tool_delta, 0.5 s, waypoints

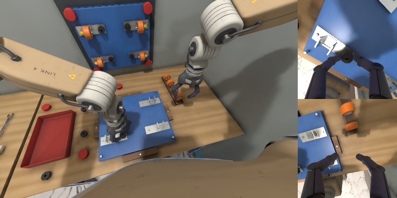R 161 407 307, 0 100 0, 100 0 -4, 45, tips 0 -31 146, 0 30 146. L -122 502 157, -2 100 -4, 61 4 79, 27, tips 0 21 145, 0 -22 147. Base. Camera 554, 0 81 58, 100 0 0

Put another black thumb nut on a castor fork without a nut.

R500500500500500500501t500500500i500501500 L513471458502498507516t500509501i500493500 B500500500
